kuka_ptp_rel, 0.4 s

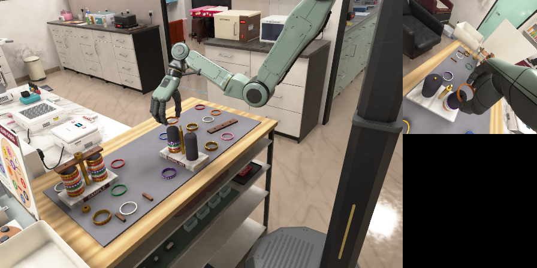R joints -2 22 95 38 -105 -65, 586 147 193, 0 1 -100, 15 99 1, 53, tips 20 15 149, 28 89 150, 5 87 150, -16 81 145. Torso joints 773. Base. Camera -92 942 723, 48 -71 -51, -85 -52 -7

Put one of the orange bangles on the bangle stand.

PTP_REL {A1 -0.17, A2 -0.83, A3 0.18, A4 -0.67, A5 1.34, A6 -1.16}
GRIP(38.7)
